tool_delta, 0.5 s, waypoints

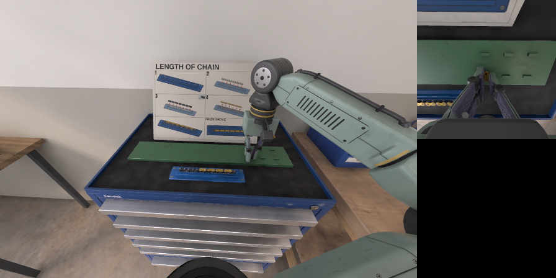R 144 322 341, 0 100 0, 100 0 -6, 9. Base. Head -1 37. Camera 353, 0 60 80, 100 0 0

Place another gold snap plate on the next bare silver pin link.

R486462475501498463491 B500500500
